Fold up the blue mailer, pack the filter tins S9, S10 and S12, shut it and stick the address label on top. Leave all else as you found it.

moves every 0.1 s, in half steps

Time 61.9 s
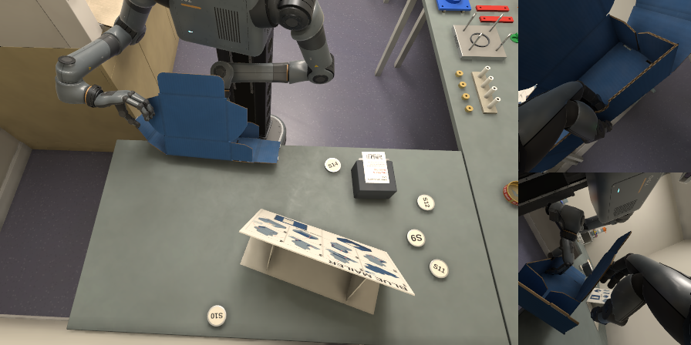C565 R404709396557569456582447522048t517515624i526579625m506579625r485579621e381705490 L459755410504598478519520596000t517460622i524445622m506445623r487446620e552711447

R447498495
R418496488503498499500
R408498492504498500500e452472472 L498502499
R440498498e462476485
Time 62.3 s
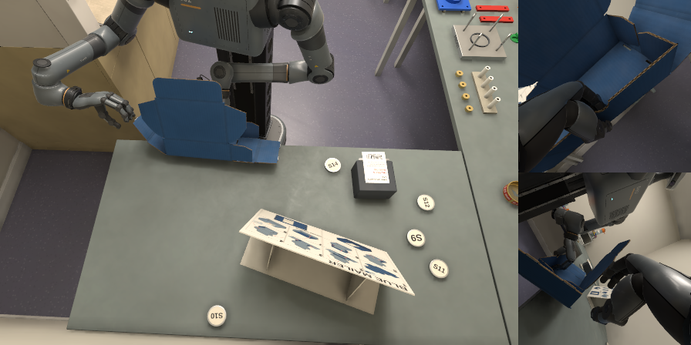C565 R387709394557570457582447522048t517515624i526579625m506579625r485579621e374702486 L459755409504598478519520596000t517460622i524445622m506445623r487446620e552711447

R478498501
hold
Lt502480491i499511496r500501500
hold
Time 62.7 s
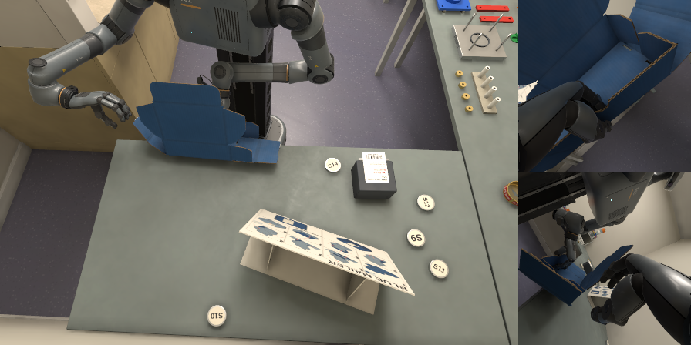C565 R387708394557570457582447522048t517515624i526579625m506579625r485579621e372700486 L459755410504598478519520596000t517460622i524445622m506445623r487446620e552711447

hold
hold
R501502498
hold
hold
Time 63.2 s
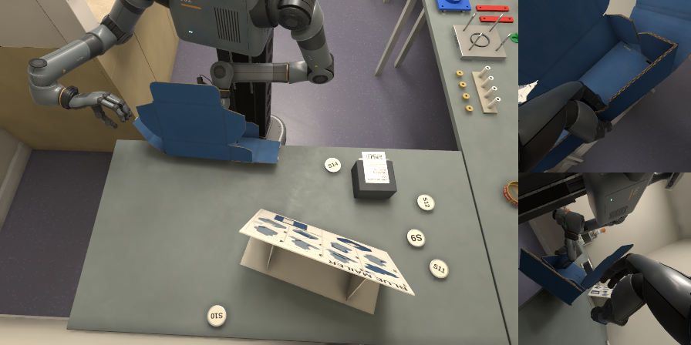C565 R387709394557570457582447522048t517515624i526579625m506579625r485579621e372701486 L459755410504598478519520596000t517460622i524445622m506445623r487446620e552711447

hold
R501496479510492504500e471480475 L500502500497500501500
R506492461517486506500e448464451 L500504500493500500500
R518490457517486506500e460470447 L501508498491500499500
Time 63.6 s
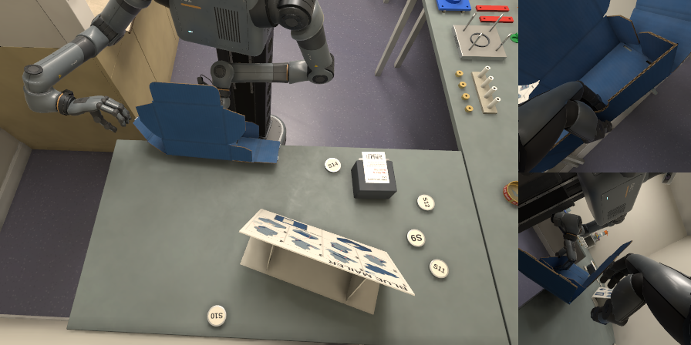C565 R388708389557575467582447523048t517515624i526579625m506579625r485579621e367697480 L459755410504597475519524595000t517460622i524445623m506445623r487446620e552711447

R531490465513490506500 L501508498491500499500
R553488484502494504500 L501506498490500501500
R574488499493498503500 L501504498490500501500
R580490508490500501500 L501504498490500501500
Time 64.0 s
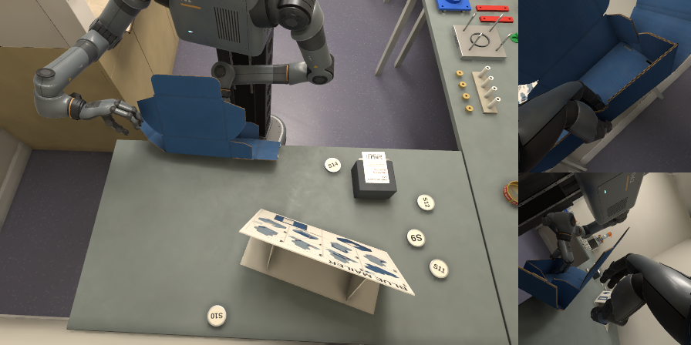C565 R401706387556577470583450526048t517515624i526579625m506579625r485579621e366696475 L459756409503594467519532593000t517460622i524445622m506445623r487446620e552711446

R578492511488500500500 L500506500493500500500
R566500523490500501500 L500506500493500500500
R549506538491500499500 L500506500490500501500
R529510547489500498500 L501506498490500501500
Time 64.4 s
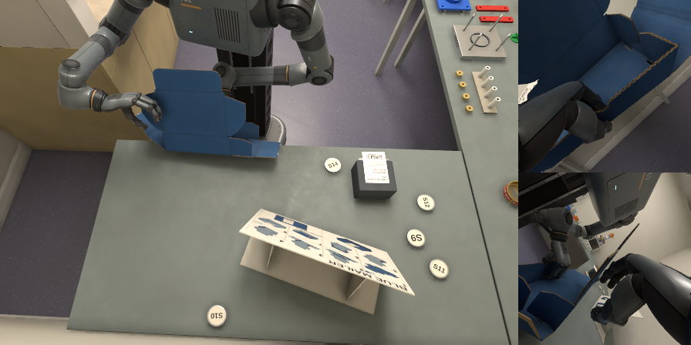C565 R414706393556575464582452530048t517515624i526579625m506579625r485579621e371700483 L459757409503592460519539590000t517460622i524445623m506445623r487446620e551711445

R515514547490500501500 L499504497493500500500e498504489
R508518540496500500500 L499502497496500500500
R502518530
R486502503
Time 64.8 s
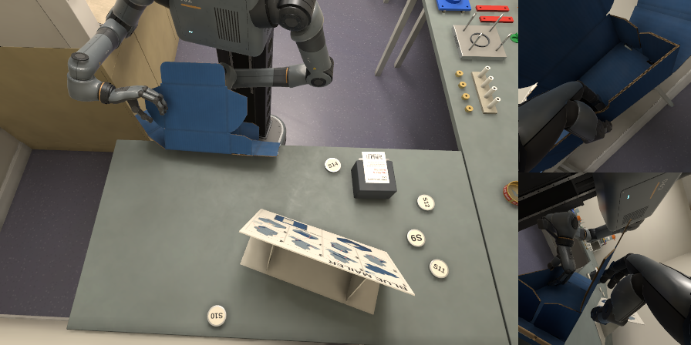C565 R415709401556573462582453531048t517515624i526579625m506579625r485579621e375700494 L459758409503590457519542589000t517460622i524445623m506445623r487446620e551712444

R467486481500500500500
R435486480497502501500 L500502500
R407494491494504498500
R392500503489506495500
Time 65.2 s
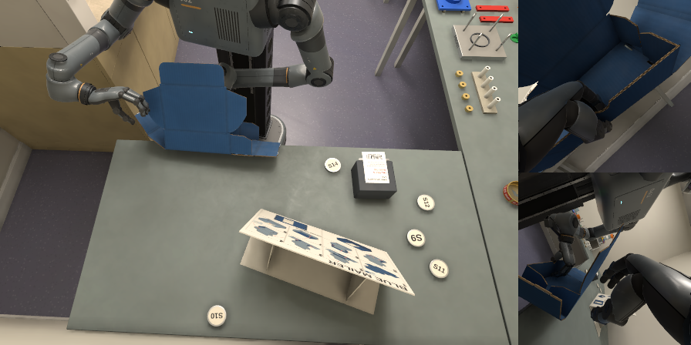C565 R399707397556571458583453531048t517515624i526579625m506579625r485579621e372699490 L459757409503590457519541589000t517460622i524445623m506445623r487446620e551712444

R396504510487506494500e490488505
R438504508492504497500
R480502502
hold
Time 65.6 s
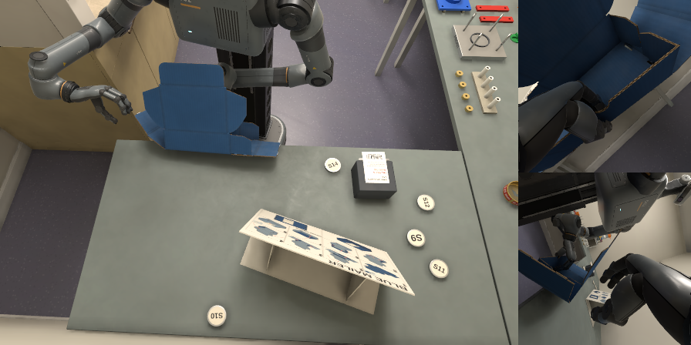C565 R387707398557568453582453531048t517515624i526579625m506579625r485579621e371697491 L459758409503590457519541589000t517460622i524445622m506445623r487446620e551712444

hold
hold
hold
Re512512496
Re531532484
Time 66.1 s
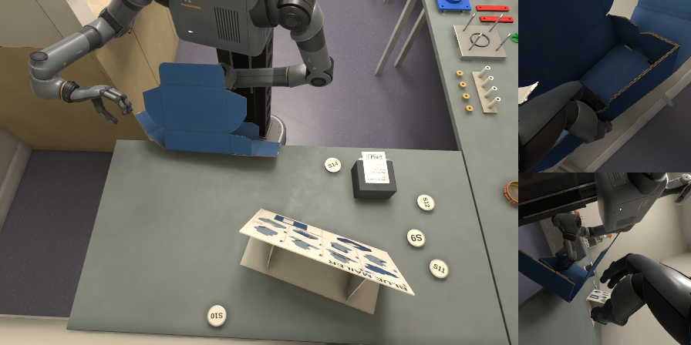C565 R387707398556568453583453531048t517515624i526579625m506579625r485579621e372698490 L459758409503590457519541589000t516460622i524445622m506445623r487446620e551712444

Re546542472
Re550544466
Re550540463
Re549536460
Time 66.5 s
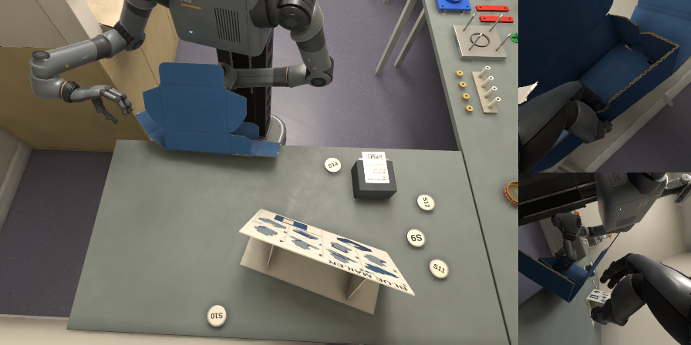C565 R387707398556568453583453531048t517515624i526579625m506579625r485579621e382707483 L459758409503590457519541589000t516460622i524445622m506445623r487446620e551712444

Re538524470
R501502498
hold
hold
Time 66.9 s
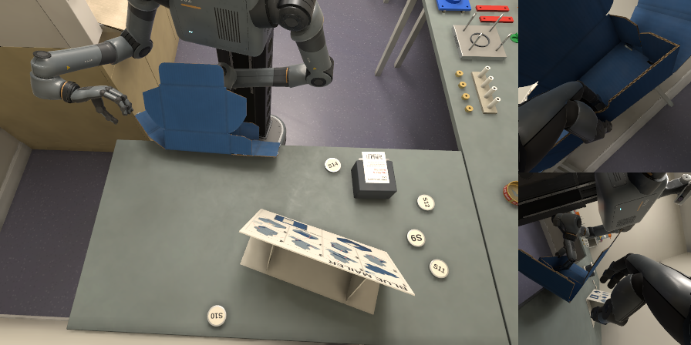C565 R387707398556568453583453531048t517515624i526579625m506579625r485579621e387710479 L459758409503590457519541589000t516460622i524445623m506445623r487446620e551712444

hold
R484530537501510503500e489484566
R468560572503518507500e478460628
R466574587504520509500e478440640
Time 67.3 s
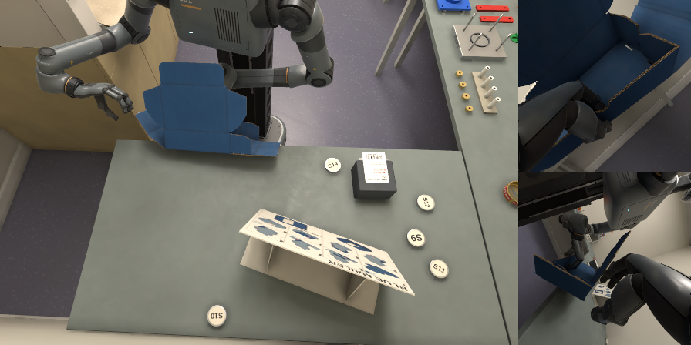C565 R383716408550570449587455523048t517515624i526579625m506579625r485579621e384706493 L459758409503590457519541589000t516460622i524445622m506445623r487446620e551712444

R472578582507516511500e482432619
R483586560520506513500e481448568
R497590534532494513500
R521576497523492508500
